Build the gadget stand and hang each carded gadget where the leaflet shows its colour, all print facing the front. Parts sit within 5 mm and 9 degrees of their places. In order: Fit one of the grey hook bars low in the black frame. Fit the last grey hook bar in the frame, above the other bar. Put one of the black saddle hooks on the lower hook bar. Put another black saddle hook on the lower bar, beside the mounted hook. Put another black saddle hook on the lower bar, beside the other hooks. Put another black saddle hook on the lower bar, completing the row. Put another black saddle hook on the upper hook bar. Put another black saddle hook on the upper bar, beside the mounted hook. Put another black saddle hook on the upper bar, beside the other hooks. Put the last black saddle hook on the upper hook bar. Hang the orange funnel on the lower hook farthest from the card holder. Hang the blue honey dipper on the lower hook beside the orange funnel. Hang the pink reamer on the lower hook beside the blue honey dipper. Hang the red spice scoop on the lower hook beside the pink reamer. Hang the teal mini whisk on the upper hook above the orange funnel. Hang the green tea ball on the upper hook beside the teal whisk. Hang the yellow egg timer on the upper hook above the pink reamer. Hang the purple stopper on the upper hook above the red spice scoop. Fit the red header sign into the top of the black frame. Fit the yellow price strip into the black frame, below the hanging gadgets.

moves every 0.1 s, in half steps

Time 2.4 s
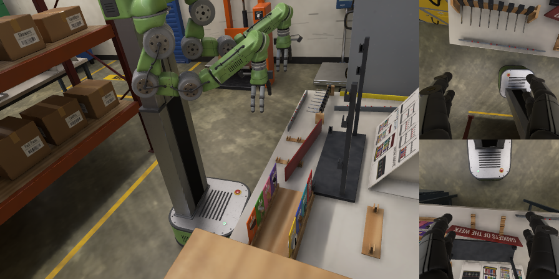C534 R527655532500600500536500593126t518426647i518574647m482574647r482426647e456620521 L568655624500600500464500407126t518574647i518426647m482426647r482574647e496617613

R498498500 L498498500
R501498486
R506496462
R509496435
R512494409
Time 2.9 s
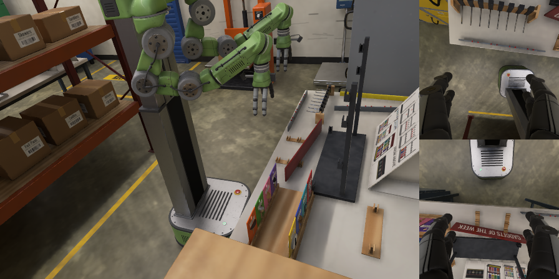C534 R528654522500600500536500593126t518426647i518574647m482574647r482426647e456619519 L568655625500600500464500407126t518574647i518426647m482426647r482574647e496617613

R512496389
R507500380
R499504377
R491508374
R487510376
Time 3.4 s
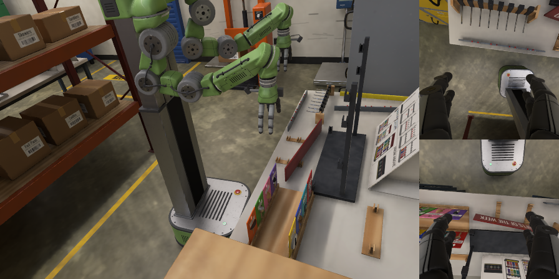C534 R529655489500600501536499593126t518426647i518574647m482574647r482426647e459617512 L568655624500600500464500407126t518574647i518426647m482426647r482574647e496617613

R485508376
R483508376
R481508375
R480506383
R481504393
